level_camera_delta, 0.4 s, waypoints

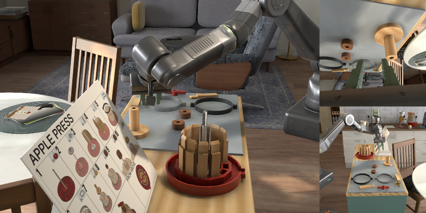R -31 411 1109, -3 77 63, -100 3 -9, 33. Base. Camera 561, 0 36 93, 100 1 0

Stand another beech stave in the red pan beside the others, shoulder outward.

R455523645499512500500 B500500500
